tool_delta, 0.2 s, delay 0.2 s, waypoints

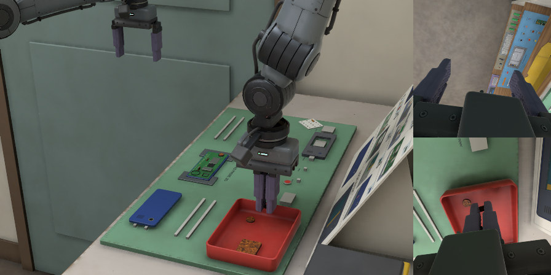R 93 604 993, 0 100 0, 92 0 -39, 8. L -182 535 1612, 0 100 0, 93 0 -37, 94. Base. Camera 661, -1 43 90, 100 2 0

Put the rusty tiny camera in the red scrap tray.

R500499525500500500498 L500500500 B500500500
